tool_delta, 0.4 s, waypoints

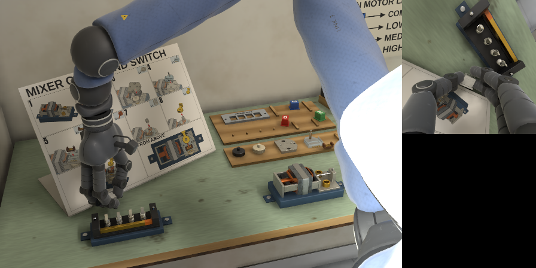R -227 618 822, 1 100 0, -48 1 -88, 12, tips 0 -21 177, 15 11 178, -15 18 179. Base. Camera 662, -2 50 87, 100 5 0

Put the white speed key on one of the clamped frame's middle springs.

R505495461500500500488t500509497i500500500m500486495 B500500500
